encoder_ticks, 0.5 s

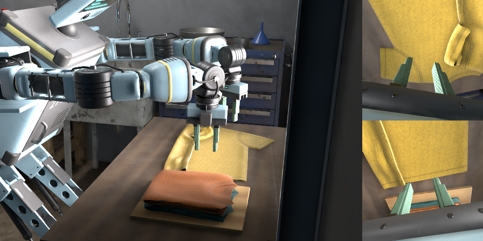R joints 127 23 -93 63 94 -91 -55, 648 -178 91, 0 0 -100, 100 9 0, 41. L joints 127 4 -93 41 95 -93 -82, 674 93 99, 0 1 -100, -88 47 1, 40. Torso joints 333. Base. Camera 863 -1347 575, -23 92 -32, 97 24 1
3492,2306,993,2763,3120,1009,1424,41,3494,2098,991,2509,3129,994,1112,40,333,0,0,2048

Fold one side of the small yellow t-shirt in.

3491,2306,993,2763,3120,1010,1424,41,3496,2201,967,2721,3140,1027,1182,43,333,0,0,2048
